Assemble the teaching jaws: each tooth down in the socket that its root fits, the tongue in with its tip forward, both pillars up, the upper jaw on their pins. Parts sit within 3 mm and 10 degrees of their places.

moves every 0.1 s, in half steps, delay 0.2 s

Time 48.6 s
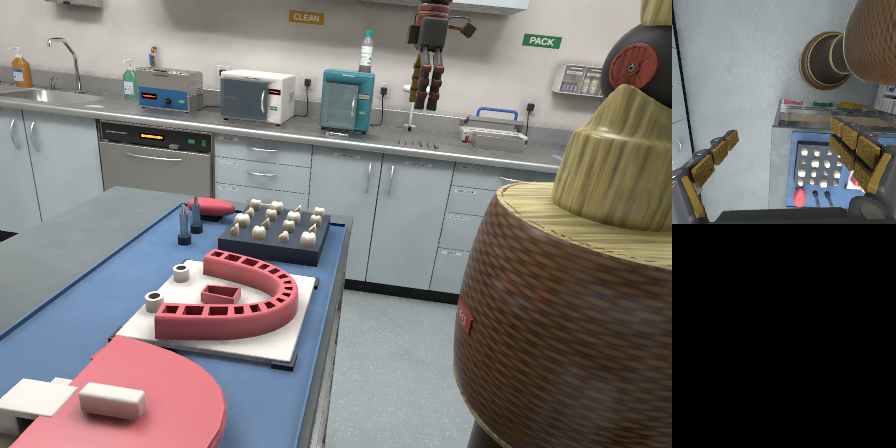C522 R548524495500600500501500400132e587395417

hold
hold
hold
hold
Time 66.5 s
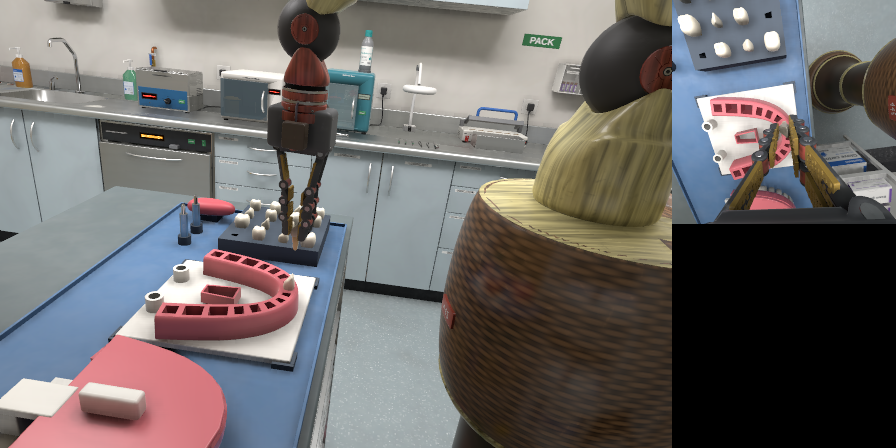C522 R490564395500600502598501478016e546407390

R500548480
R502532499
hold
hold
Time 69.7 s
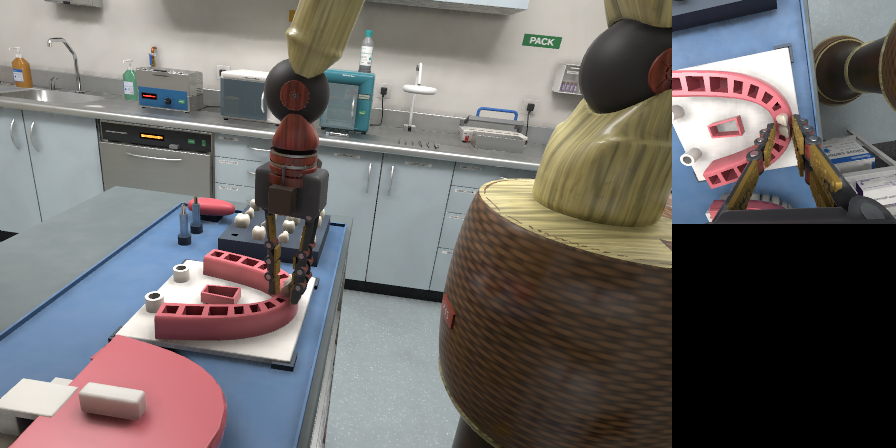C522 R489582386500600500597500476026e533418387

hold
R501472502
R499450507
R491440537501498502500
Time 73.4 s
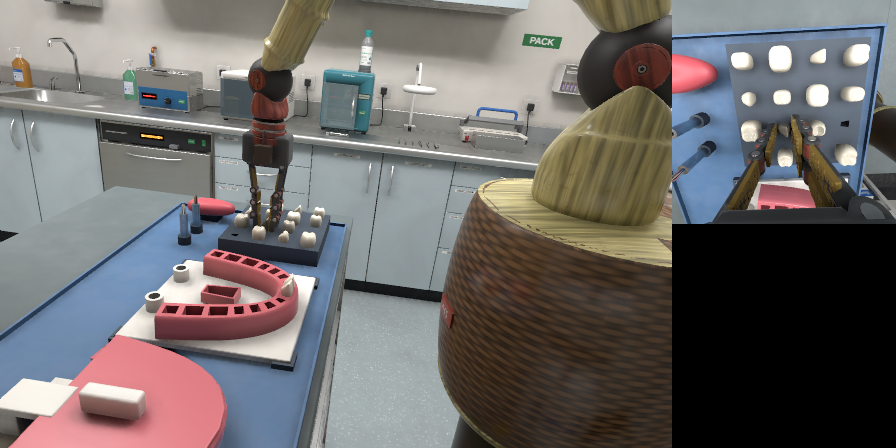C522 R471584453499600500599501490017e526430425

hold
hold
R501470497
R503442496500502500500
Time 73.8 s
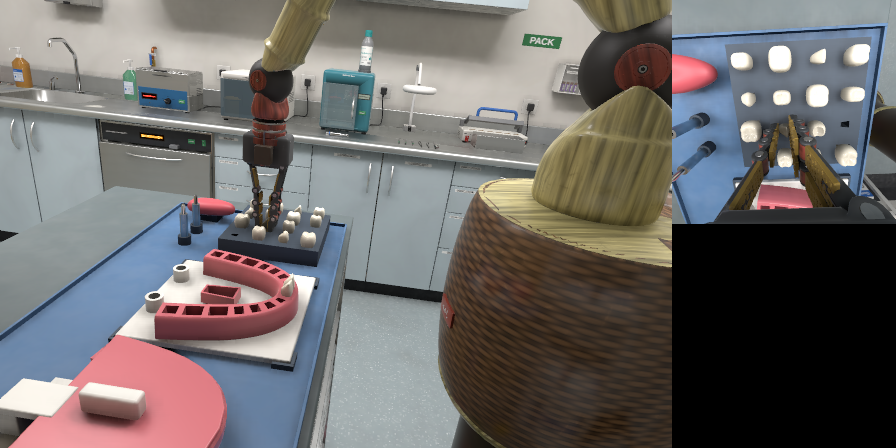C522 R471584453499600500599501490016e526430425

R505412487500506500500
R512404468499512498500
R516420435500516500500
R522450406499518498500
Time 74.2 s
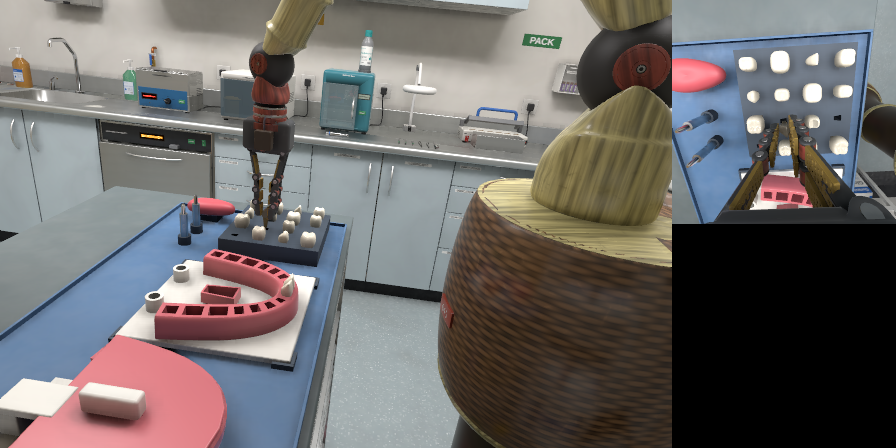C522 R471572452499600500599501487015e533420420

R527480388499518498500
R528492385499518498500
R530498384497520499500
R530498384497520499500
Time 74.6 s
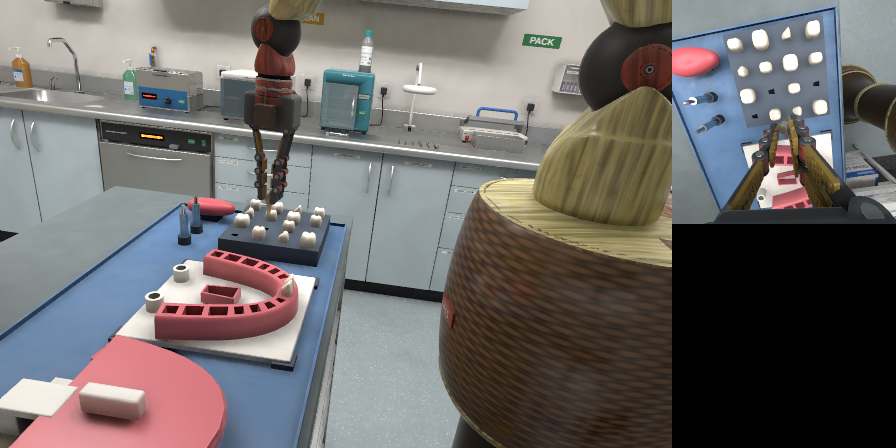C522 R475563433499600501597501474015e538413409

R530496384498518501500
R530498384498518501500
R530498384497518499500
R530502386497520499500
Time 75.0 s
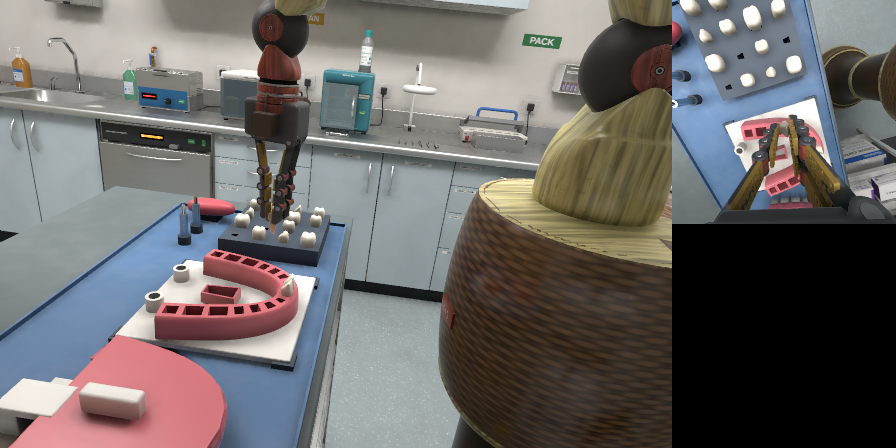C522 R480563413499600501593501463015e541410400

R529514392497518499500
R527528401497518499500
R519544436497512499500e463524469
R508552474e456532486
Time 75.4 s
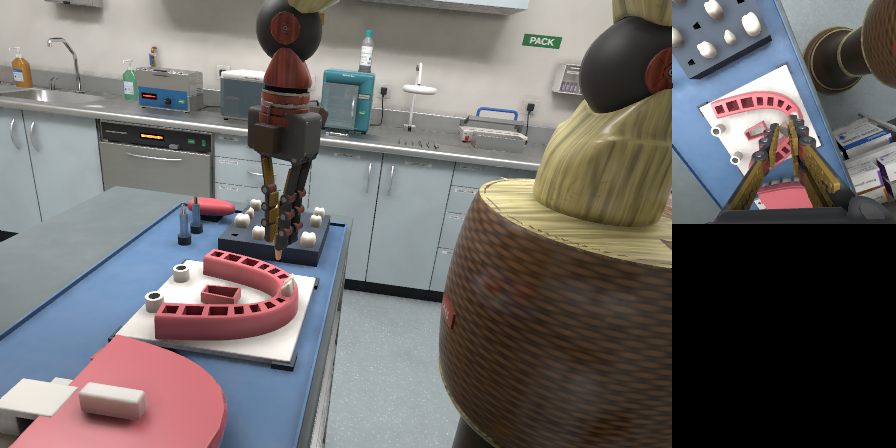C522 R485564390499600501587501451015e544408389

R502536499e466526498
R504514505498502501500e485514501
Re495502498
hold
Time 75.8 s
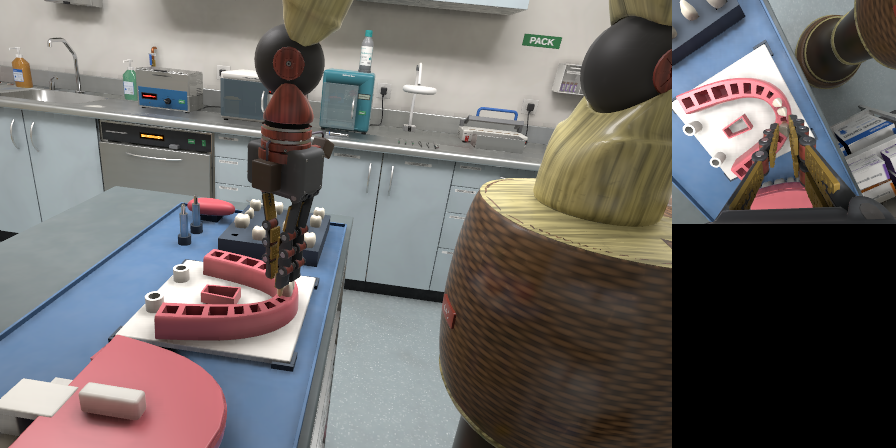C522 R487574381500600500585500447015e538413385

hold
hold
R499500503
hold
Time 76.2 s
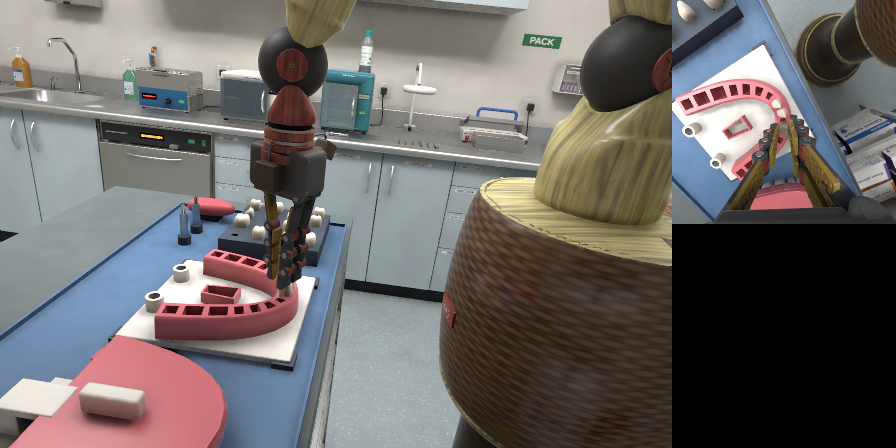C522 R487574381499600500584501446015e538413385

hold
hold
R504502503
R504508505
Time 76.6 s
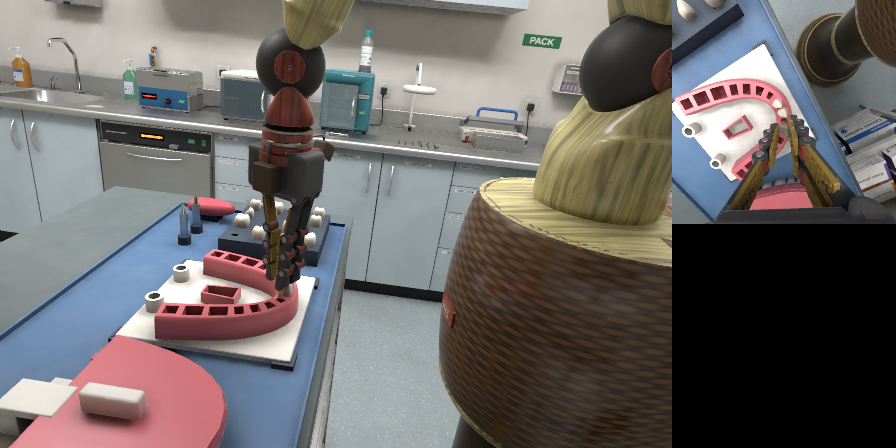C522 R487574381500600500584500446015e537413385

R504518505
R502524504
R501524502
R501520502500500500510
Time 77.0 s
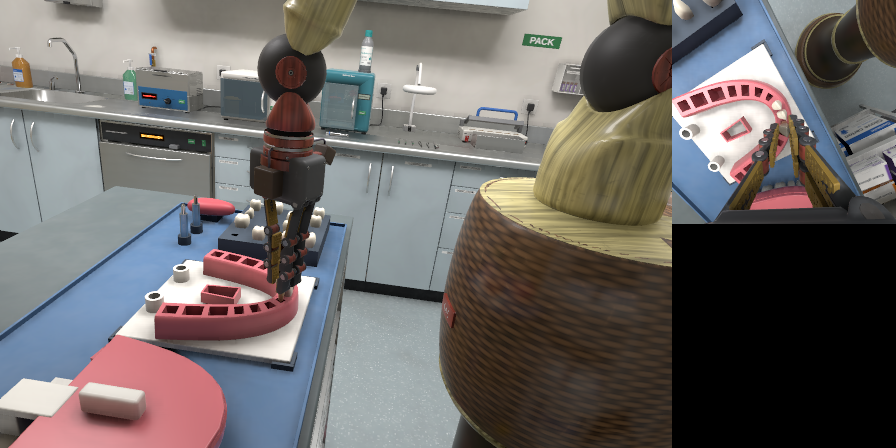C522 R488577382500600500584500446015e535416385

R503514501
R503508501
hold
R504498503
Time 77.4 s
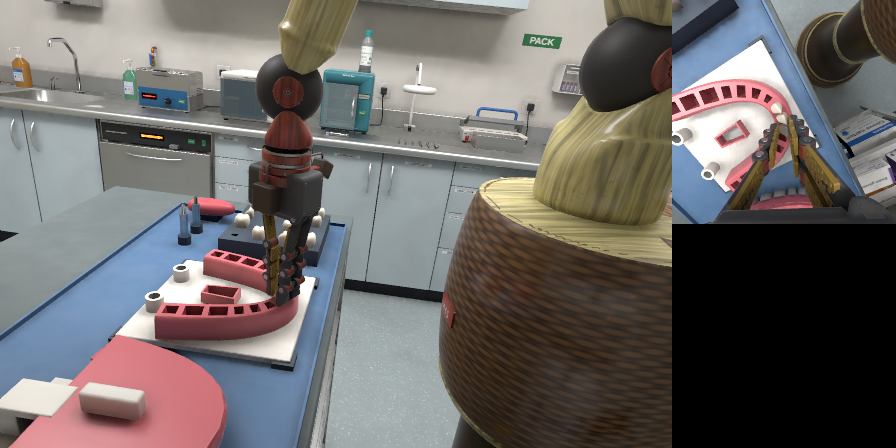C522 R487581382500600500584500446015e532418384

hold
hold
hold
hold
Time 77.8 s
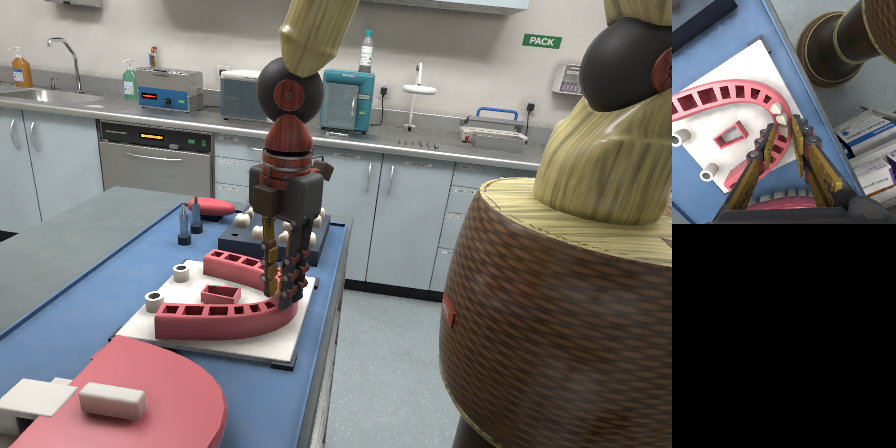C522 R488582382500600500584500446026e532418385

hold
hold
R504496503
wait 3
R501472502
R502448508498498501500
R499438540499492503500
R502452579500488500500
R498470605500486500500
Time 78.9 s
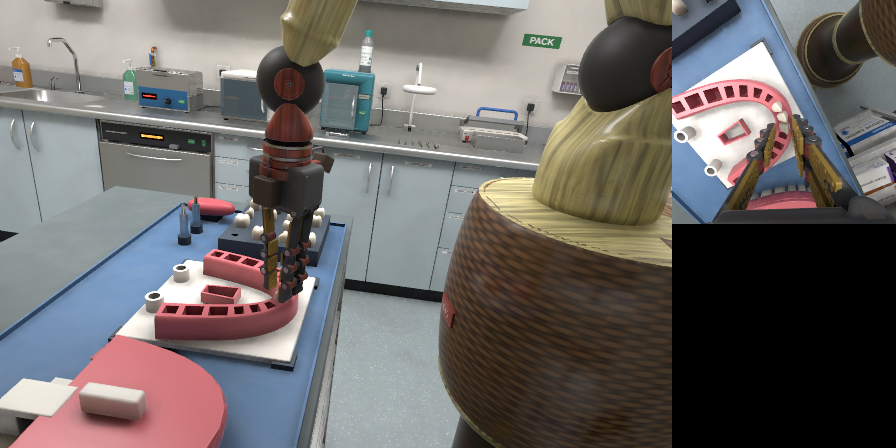C522 R487577382500600500584500447026e536415385

R498488614500486500500
R496496614502484499500
R498498614502484499500
R498498614502484499500
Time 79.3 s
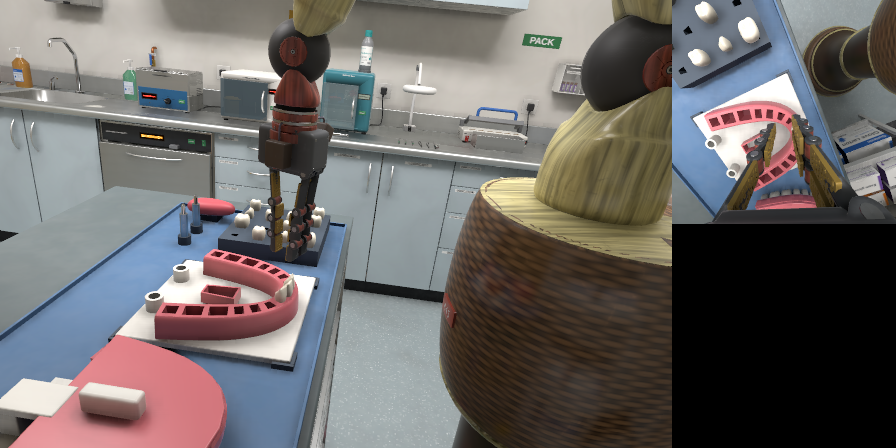C522 R487570401499600499589501455026e540411395

R501498615502486499500
R501498615502486499500
R497498616503484501500
R499500615503484501500
